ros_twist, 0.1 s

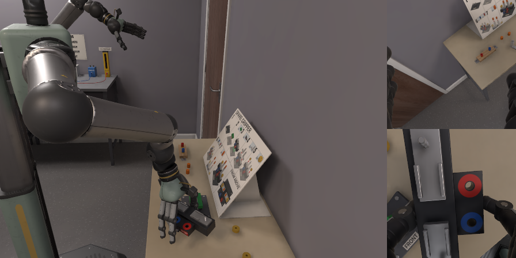R 351 -497 95, 24 -24 -94, -91 -38 -13, 65, tips 0 -44 145, 23 82 144, 0 40 146, -23 79 145. L 449 307 528, 61 -55 -57, -79 -48 -38, 126, tips 0 76 145, 23 -74 147, 0 -74 147, -23 -74 147. Camera 76 -1026 657, 44 80 -41, 88 -47 3

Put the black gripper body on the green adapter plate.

right_twist: {linear: {x: 0.129, y: 0.186, z: 0.020}, angular: {x: 0.16, y: 0.12, z: -1.16}}
right_gripper: {position: 0.051}
right_thumb: {thumb_x: 0.000, thumb_y: 0.000, thumb_z: 0.000}
right_index: {index_x: 0.000, index_y: 0.000, index_z: 0.000}
right_middle: {middle_x: 0.000, middle_y: 0.000, middle_z: 0.000}
right_ring: {ring_x: 0.000, ring_y: 0.000, ring_z: 0.000}
left_twist: {linear: {x: -0.001, y: 0.001, z: 0.000}, angular: {x: 0.00, y: 0.00, z: 0.00}}
left_gripper: {position: 0.126}
left_thumb: {thumb_x: 0.000, thumb_y: 0.000, thumb_z: 0.000}
left_index: {index_x: 0.000, index_y: 0.000, index_z: 0.000}
left_middle: {middle_x: 0.000, middle_y: 0.000, middle_z: 0.000}
left_ring: {ring_x: 0.000, ring_y: 0.000, ring_z: 0.000}
